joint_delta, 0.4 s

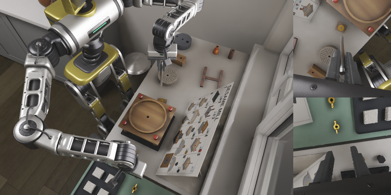R joints 83 50 -92 80 -94 82 -75, 511 -309 152, 0 0 -100, -96 -27 0, 33. L joints 89 32 -77 117 95 -102 31, 355 85 276, -1 1 -100, -82 -58 0, 9. Torso joints 465. Base. Camera 716 -427 1033, -36 40 -85, 78 62 -3

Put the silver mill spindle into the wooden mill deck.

R501501504501500505500500 L545310449327492539387491 T497 B500500500
